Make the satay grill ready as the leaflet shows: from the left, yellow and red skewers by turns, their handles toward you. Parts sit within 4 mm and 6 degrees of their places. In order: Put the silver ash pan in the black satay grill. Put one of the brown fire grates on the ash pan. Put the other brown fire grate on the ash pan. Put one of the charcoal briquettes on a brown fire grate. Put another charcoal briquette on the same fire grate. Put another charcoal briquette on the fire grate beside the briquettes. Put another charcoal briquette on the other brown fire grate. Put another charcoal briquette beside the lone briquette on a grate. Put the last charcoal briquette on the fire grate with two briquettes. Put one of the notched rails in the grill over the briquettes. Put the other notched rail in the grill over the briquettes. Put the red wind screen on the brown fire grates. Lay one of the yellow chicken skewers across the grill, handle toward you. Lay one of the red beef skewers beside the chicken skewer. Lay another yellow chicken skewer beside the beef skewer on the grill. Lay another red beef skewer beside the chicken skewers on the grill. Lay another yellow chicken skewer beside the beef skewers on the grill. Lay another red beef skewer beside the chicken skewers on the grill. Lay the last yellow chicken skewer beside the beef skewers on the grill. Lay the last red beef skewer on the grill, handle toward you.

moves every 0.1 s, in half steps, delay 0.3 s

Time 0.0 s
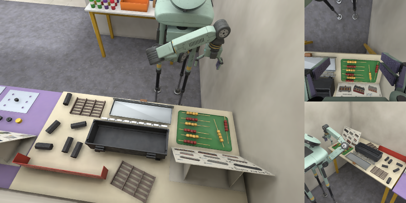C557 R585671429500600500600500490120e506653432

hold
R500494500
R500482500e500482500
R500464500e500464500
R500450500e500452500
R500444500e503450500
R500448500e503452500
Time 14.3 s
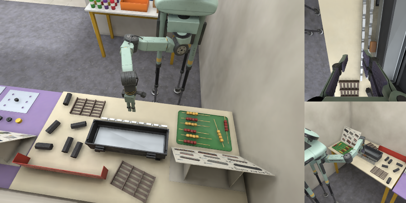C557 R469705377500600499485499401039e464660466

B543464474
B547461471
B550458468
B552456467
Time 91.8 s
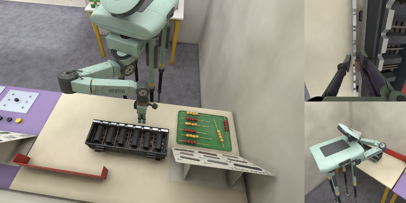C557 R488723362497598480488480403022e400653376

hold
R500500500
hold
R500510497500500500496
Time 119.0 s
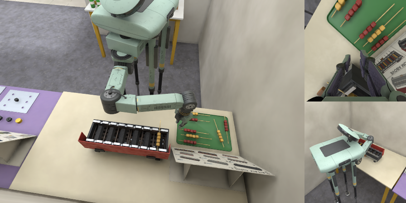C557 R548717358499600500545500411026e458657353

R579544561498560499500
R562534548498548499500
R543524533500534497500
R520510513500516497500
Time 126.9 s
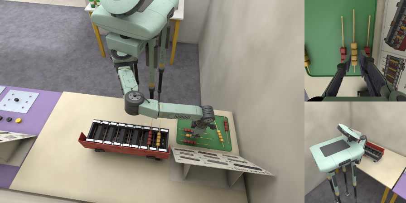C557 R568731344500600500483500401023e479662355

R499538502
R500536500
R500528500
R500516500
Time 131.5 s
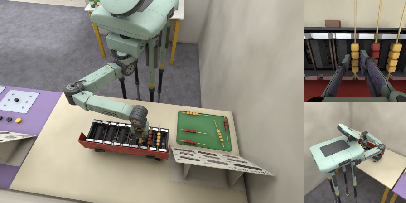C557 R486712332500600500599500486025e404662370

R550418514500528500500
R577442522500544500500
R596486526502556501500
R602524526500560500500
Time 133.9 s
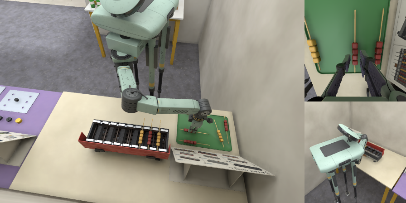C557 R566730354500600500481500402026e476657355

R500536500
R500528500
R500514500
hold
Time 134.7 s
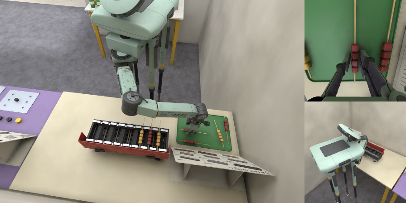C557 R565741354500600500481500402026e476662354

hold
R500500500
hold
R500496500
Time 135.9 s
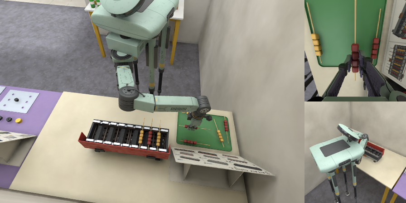C557 R560718353500600500490500401017e470651356

R380470473500438503500
R377486473500436503500
R374494473502436501500
R374498473502438501500e388512524
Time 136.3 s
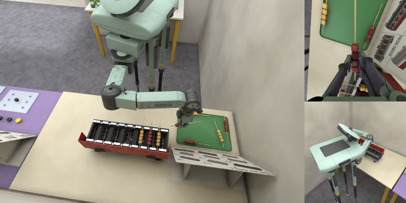C557 R539705348500600499527499404017e449651356

R372498472502436501500e389514533
R375498472500436503500
R377500473500436503500
R375498472502436501500
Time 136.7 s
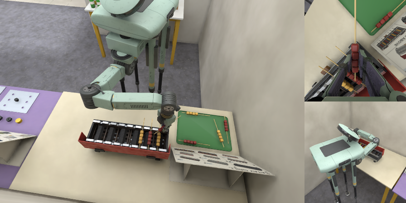C557 R513704343501600500567499426017e424654361

R386500475502442501500e416518549
R400504479499448502500e432496551
R419520483499458502500e445490548
R439538488502470501500e459506534
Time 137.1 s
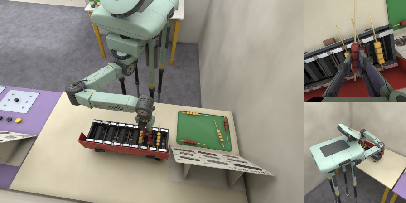C557 R490703338501600500591499458017e409660367

R463548492502482501500
R485546496
R497528500
R500510500
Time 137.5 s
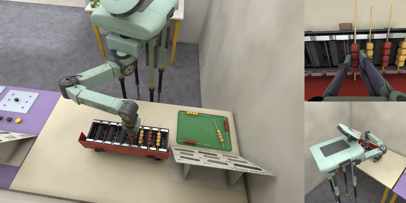C557 R475709335500600500599500484017e397660377

hold
R500500500500500500500
R500500500500500500515
R500500500500500500508
hold
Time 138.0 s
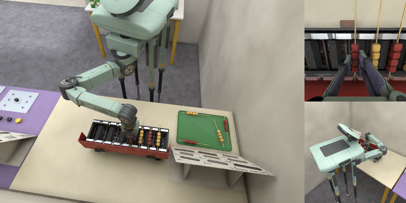C557 R474714334500600500599500486017e395663377

hold
R500496500
R500478500
R502456501
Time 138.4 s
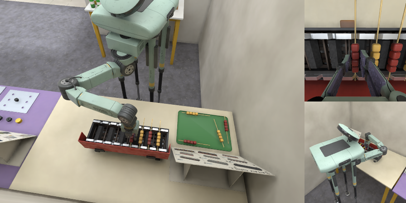C557 R474714334500600500599500486026e395663377

R512432507500506500500
R527420514500512500500
R553436526500522500500
R573462539500532500500
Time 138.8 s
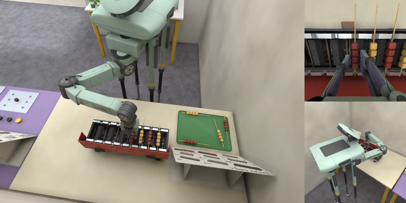C557 R475705335500600500599500484025e396659377

R586496546500538500500
R590520547500540500500
R595534551501542498500e562490462
R601540553501546498500e572510452
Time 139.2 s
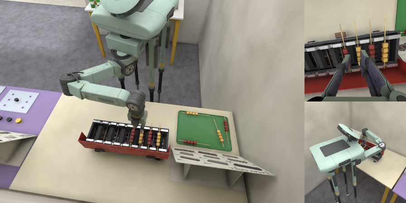C557 R489696342500600499593500464026e405649373

R604542555501546498500e580510453
R602542554501546498500e587516453
R602540554498546499500e593520455
R604542555498546499500e599514463
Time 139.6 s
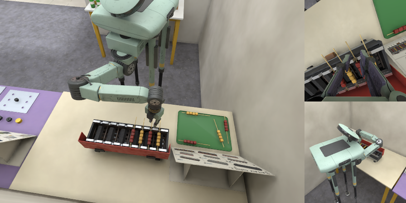C557 R510704353499600500577501436025e420649364

R602542554501546498500
R602540554501546498500
R605542554500548497500
R604540552498546499500
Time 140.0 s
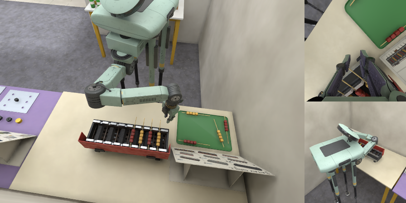C557 R531713364499600500552501415025e442651357

R602540554500546497500
R602540554500546497500
R596540549500544497500
R590536547500540497500
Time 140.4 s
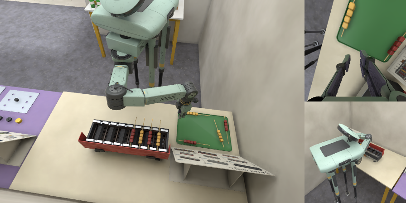C557 R553722376499600500520500402025e466651356

R572528538500532497500
R549518525498522499500
R521508509
R509502502501504498500
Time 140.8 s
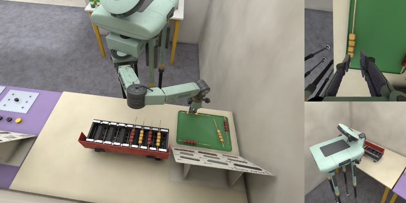C557 R572729386500600500492500400025e487654359

hold
hold
R496516499
R491534498
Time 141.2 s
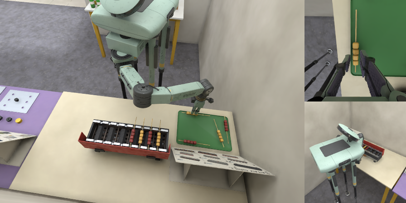C557 R575730387500600500487500401025e490654361

R494544498
R498540499
R500526500
hold
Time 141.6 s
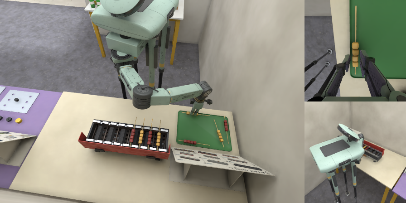C557 R574736387500600500487500401025e489657359

hold
hold
hold
R500500500498500499489
hold
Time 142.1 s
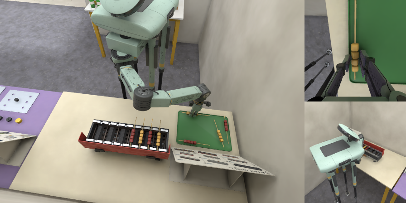C557 R574740387500600500487500401025e490659359

R500500500500500500500
hold
hold
R500500500500500500496
R500496500
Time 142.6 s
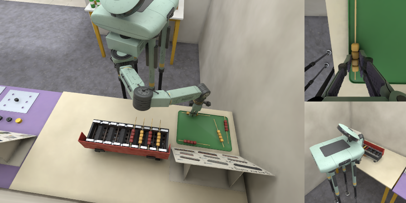C557 R574739387500600500487500401018e490658359

R500476500
R498448499
R489416494500496500500
R477394490500490500500e466468499
R455392480502482501500e446484488
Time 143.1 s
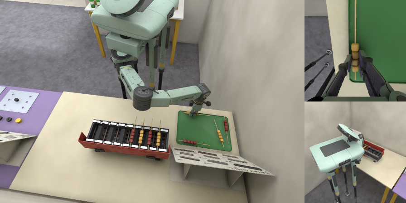C557 R574736387501600500487500401017e489656359

R432404470502474501500e424484484
R409428457500464503500
R394450451500458503500
R386474447500454503500
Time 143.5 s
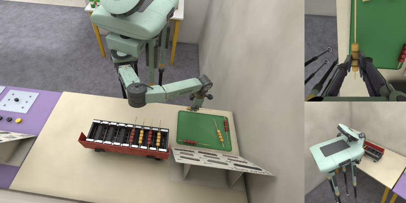C557 R567715384501600500496500400017e477650358

R380488445500452503500
R379496444500452503500
R379496444502452501500
R380496445502452501500e376522520
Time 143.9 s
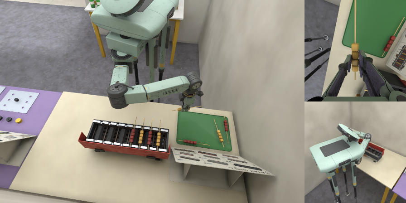C557 R548706375501600500522500402017e459649356

R379496444499452502500
R380496445499452502500
R380496445500452503500e395526540
R379496444500452503500e397508554
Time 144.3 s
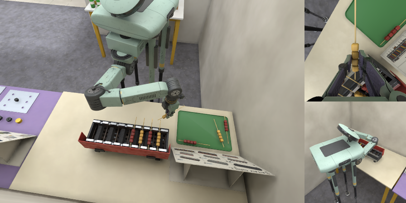C557 R520705362501600500558500418017e427656359

R379496444499450502500e401494565
R379496444499450502500e413494567
R385496446499454502500e427492565
R394498451500458503500e440498558
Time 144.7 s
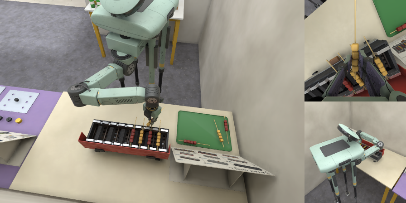C557 R495703351501600500582500443017e405659370

R406502458500464503500e454488553
R426520465500470500500e463500542
R447538477500478500500e473516525
R468548486499486502500
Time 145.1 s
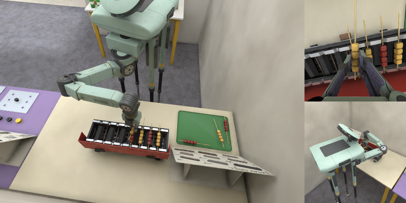C557 R471703340500600500596500473017e391658383

R486544492499494502500
R497526498
R500510500
hold
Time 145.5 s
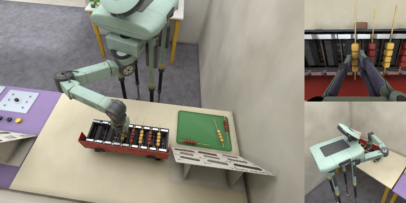C557 R462709336500600500599500486017e388661386

hold
R500502500500500500514
R500502500500500500508
hold
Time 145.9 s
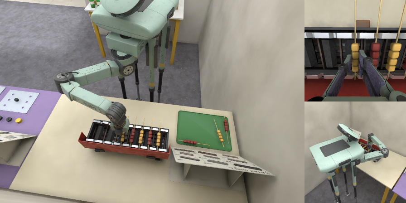C557 R461713336500600500599500486017e387662386

hold
R502490501
R507472501500502500500
R518464499500508500500
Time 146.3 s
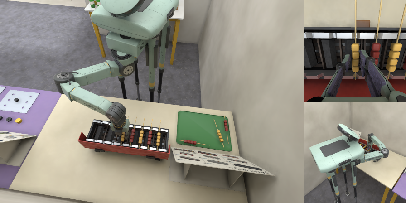C557 R461713336500600500599500486026e387662386

R536468500500516500500
R557480498500526500500
R578492500500536500500
R596498501500544500500
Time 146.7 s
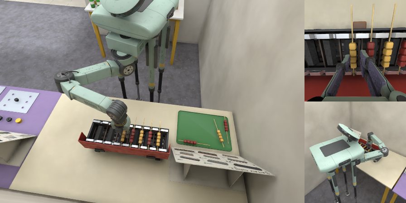C557 R465707336500600500598500481026e390658384

R610498499500548500500
R620498499500554500500
R622496499498556499500
R621496500498556499500e597502443
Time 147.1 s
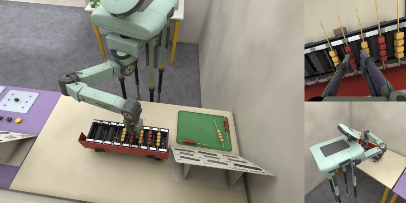C557 R481706336500600500590500457026e398654377

R618498501500554497500e599510447
R620500499500554497500e602498460
R620498499498554499500
R618498501498554499500e610494476
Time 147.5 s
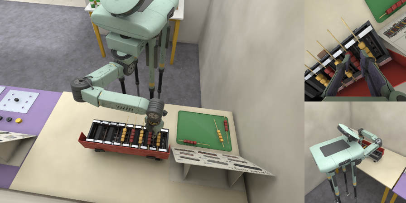C557 R507705336499600500566501425026e419649365

R618498498498554499500e612514476
R615504498498552499500e610520482
R614514500498552499500
R604532500498548499500
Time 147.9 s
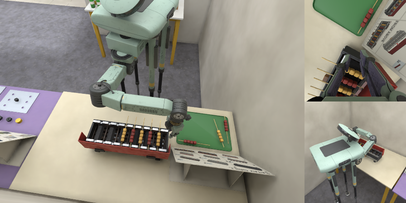C557 R532705335500600500532501405026e442649357

R590554499498540499500
R570578498498532499500
R544594499498520499500
R522590497498510499500
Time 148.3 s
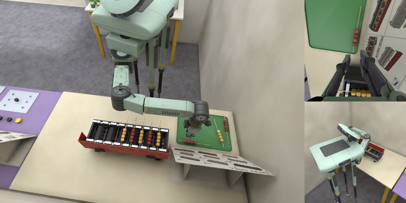C557 R557711335499600501493500400026e470654355

R507568498500504497500
R501542498
hold
R498506499
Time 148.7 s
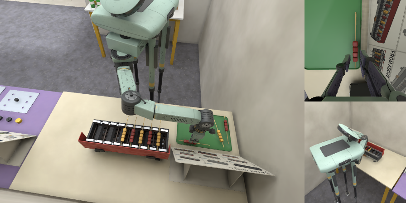C557 R564728335499600500483500401026e476662354

hold
hold
R496518499
R494536501
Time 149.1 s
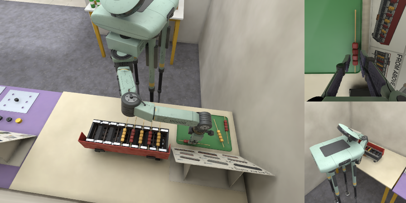C557 R563731335500600500483500401026e475663354

R494544501
R499538502
R499524502
hold
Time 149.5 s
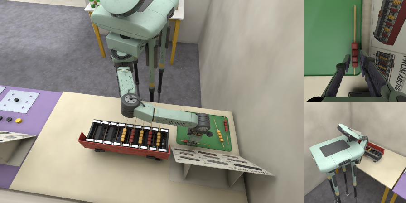C557 R563736335500600500483500401026e474666353

hold
hold
R501498498500500500489
hold
R500500500
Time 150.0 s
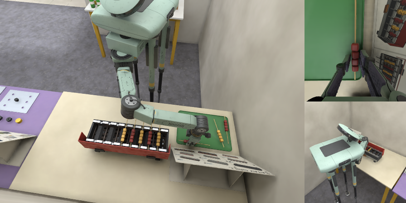C557 R562740335500600500483500401026e474668353

hold
hold
hold
R500488500499500502496
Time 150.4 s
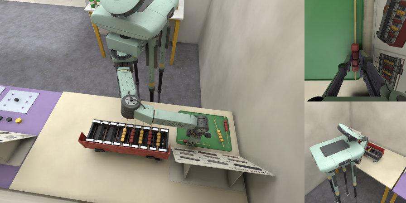C557 R563739335500600500483500401018e474667353

R500466500
R493432499500496500500
R480404500500492500500
R456390501500484500500
R433396501500474500500
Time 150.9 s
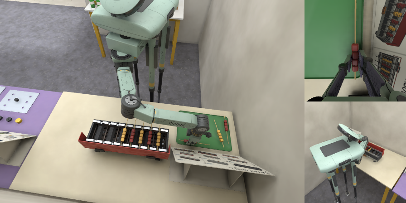C557 R563736335500600500483500401017e475666353

R410412501502464501500
R394432504502456501500
R384448503502452501500
R378456501502450501500
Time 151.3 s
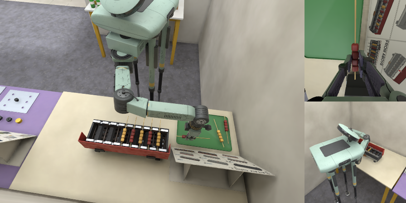C557 R552713335501600499498499400017e460653355

R375458502503450502500
R375460502503450502500
R378460501502450501500
R378460501502450501500
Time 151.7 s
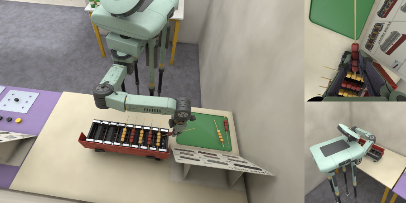C557 R531703336501600499527499404017e442650357

R376460503500450503500
R376460503500450503500
R375460502502448501500e412500558
R375462502503448502500e420494564
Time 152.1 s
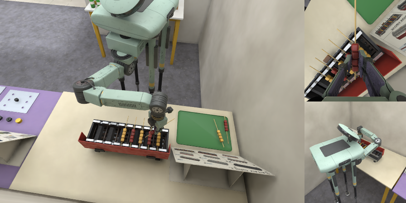C557 R505694336501600499560499420017e420650364

R376474503502448501500e425486574
R372492502500448503500e423498580
R385526502502454501500e430504577
R400566501502460501500e436528567
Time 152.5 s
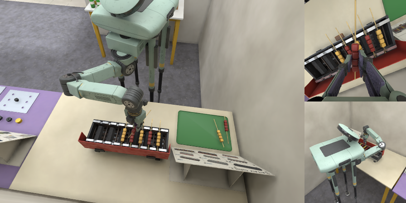C557 R476685337501600500587499451017e397650380

R429594501500470500500e452522556
R457610500499482502500e466528537
R480596500499492502500
R494574501
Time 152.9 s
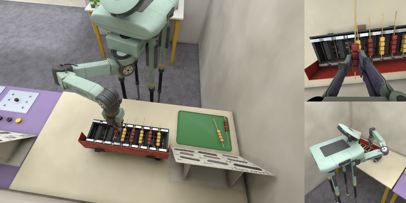C557 R453693338500600500598500481017e384654395

R498544499
R500518500
hold
hold
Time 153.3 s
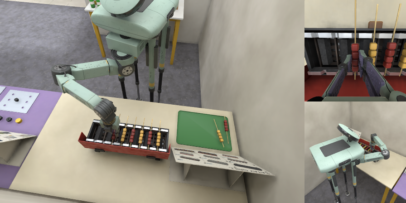C557 R449710338500600500599500486017e381659396

R500502500500500500515
R500502500500500500508
hold
hold
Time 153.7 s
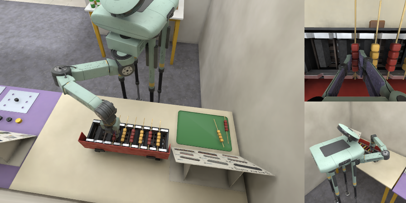C557 R449713338500600500599500487018e381660396

R502486501
R500464500
R500448500
R500448500
